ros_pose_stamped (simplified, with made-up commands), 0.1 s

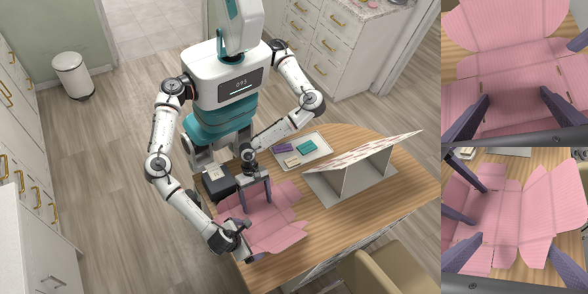R 573 -212 73, -3 56 -83, 99 -6 -8, 128. L 455 -92 19, 50 -5 -86, -10 -100 0, 104. Base. Camera 835 -520 1183, -50 31 -81, 52 86 1
right_pose: {position: {x: 0.5726, y: -0.2125, z: 0.0725}, orientation: {x: -0.704, y: -0.647, z: -0.185, w: 0.227}}
right_gripper: {position: 0.1280}
left_pose: {position: {x: 0.4554, y: -0.0922, z: 0.0188}, orientation: {x: 0.964, y: -0.047, z: 0.262, w: 0.013}}
left_gripper: {position: 0.1038}
base: {forward: 0.0000, left: 0.0000, turn_left: 0.000}

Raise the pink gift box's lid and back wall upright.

right_pose: {position: {x: 0.5454, y: -0.2022, z: 0.0735}, orientation: {x: -0.673, y: -0.646, z: -0.244, w: 0.265}}
right_gripper: {position: 0.1272}
left_pose: {position: {x: 0.4568, y: -0.0907, z: -0.0010}, orientation: {x: 0.967, y: -0.043, z: 0.252, w: 0.012}}
left_gripper: {position: 0.1043}
base: {forward: 0.0001, left: 0.0000, turn_left: 0.000}
